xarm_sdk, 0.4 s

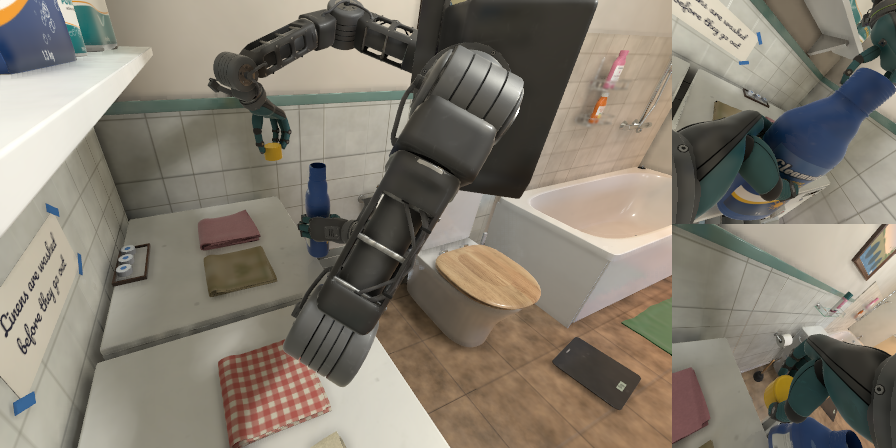R 494 -90 1175, 0 -1 -100, -23 -97 1, 42, tips 15 17 124, 22 71 125, 4 75 126, -12 70 122. L 336 -46 1000, 50 -82 -28, -85 -53 3, 53, tips 12 -14 124, 21 -82 125, 3 -82 125, -13 -84 122. Base. Camera 66 667 1439, 25 -82 -52, -95 -30 3
right.set_servo_cartesian([494.1, -90.3, 1174.8, 179.3, -0.4, -13.0])
right.set_gripper_position(369)
right.move_thumb(15.4, 16.5, 124.2)
right.move_index(21.5, 71.0, 125.2)
right.move_middle(3.8, 75.4, 125.5)
right.move_ring(-12.2, 69.7, 121.9)
left.set_servo_cartesian([335.7, -45.7, 1000.4, 174.8, -73.8, -53.0])
left.set_gripper_position(471)
left.move_thumb(12.4, -13.6, 124.1)
left.move_index(20.6, -81.8, 125.4)
left.move_middle(3.3, -81.8, 125.4)
left.move_ring(-12.8, -84.1, 121.7)
base.move(0.0, 0.0, 0.0)

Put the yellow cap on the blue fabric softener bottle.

right.set_servo_cartesian([494.2, -90.2, 1174.8, 179.3, -0.4, -13.0])
right.set_gripper_position(239)
right.move_thumb(15.0, 23.2, 123.3)
right.move_index(21.4, 68.0, 124.7)
right.move_middle(3.9, 72.9, 124.4)
right.move_ring(-12.8, 67.4, 121.1)
left.set_servo_cartesian([383.2, -5.7, 972.5, 178.5, -74.2, -56.5])
left.set_gripper_position(340)
left.move_thumb(17.9, -48.1, 115.3)
left.move_index(20.4, -60.2, 122.4)
left.move_middle(4.3, -68.7, 122.5)
left.move_ring(-12.4, -79.3, 121.4)
base.move(0.2, 0.0, 0.0)
